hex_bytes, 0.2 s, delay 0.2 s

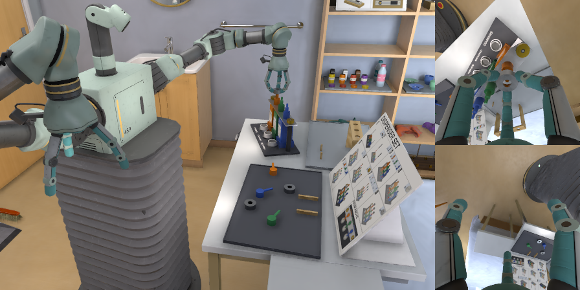R -278 362 601, 0 100 0, 38 0 93, 142, tips 0 -82 147, 71 41 147, -71 41 147. L 255 528 1513, 1 100 -1, 29 1 96, 33, tips 0 23 146, 21 -12 146, -22 -13 146. Base. Camera 1537, -1 47 88, 100 2 0

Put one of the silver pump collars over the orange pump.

800800800800800800000800800800800800800800800800802800840800800800DF9800800800800800800800800800800800800
